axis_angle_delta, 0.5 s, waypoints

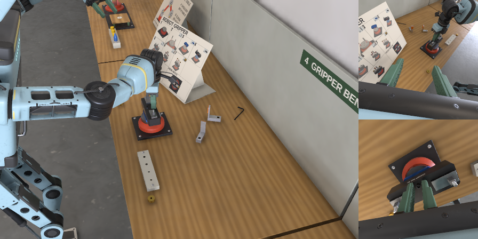R 569 -3 120, 0 0 -100, -28 -96 0, 16. L 466 393 370, 44 -69 -57, -84 -54 0, 60. Base. Camera 345 -1103 938, 23 75 -63, 96 -29 1

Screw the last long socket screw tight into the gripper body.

right position: 0.0 0.0 0.0; rotation: 0.00 0.00 1.00 62.9
left position: 0.0 0.0 0.0; rotation: -0.77 0.53 -0.36 0.1
